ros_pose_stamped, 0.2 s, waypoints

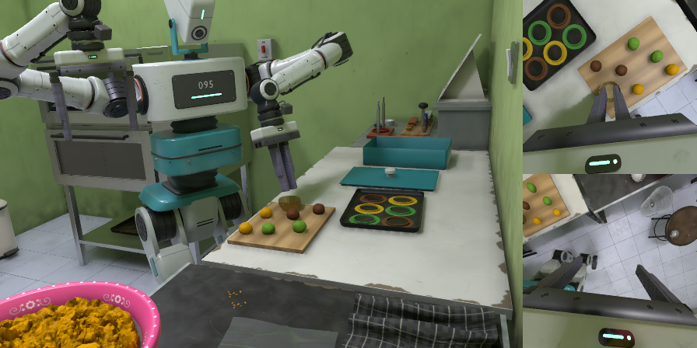R 358 -362 293, 0 0 -100, 0 -100 0, 128. L 428 75 80, 29 3 -96, 9 -100 0, 16. Base. Camera 1327 -592 438, -81 52 -28, 56 83 -7
right_pose: {position: {x: 0.3577, y: -0.3623, z: 0.2933}, orientation: {x: -1.000, y: 0.000, z: 0.001, w: 0.000}}
right_gripper: {position: 0.1280}
left_pose: {position: {x: 0.4279, y: 0.0752, z: 0.0800}, orientation: {x: -0.988, y: -0.043, z: -0.148, w: 0.008}}
left_gripper: {position: 0.0157}
base: {forward: 0.0000, left: 0.0000, turn_left: 0.000}

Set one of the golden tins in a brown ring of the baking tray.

right_pose: {position: {x: 0.3578, y: -0.3621, z: 0.2932}, orientation: {x: -1.000, y: 0.000, z: 0.001, w: 0.000}}
left_pose: {position: {x: 0.4254, y: 0.0771, z: 0.0630}, orientation: {x: -0.988, y: -0.043, z: -0.147, w: 0.008}}
base: {forward: -0.0003, left: 0.0000, turn_left: 0.000}
